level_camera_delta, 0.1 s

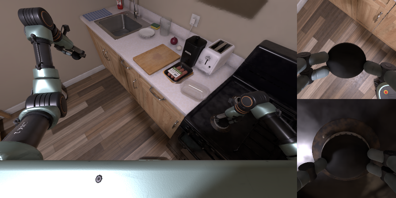R 449 643 257, 0 100 0, 100 0 0, 59, tips 0 -38 138, 12 38 140, -12 38 140. L -407 405 557, -2 91 40, 96 12 -24, 48, tips 0 33 132, 12 -33 134, -12 -32 133. Base. Head 0 57. Camera 1582, 0 84 54, 100 0 0

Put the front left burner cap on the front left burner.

R501500500500500500485t500509498i500493499m500493499 L500500500500500500485t500479489i500517494m500517494
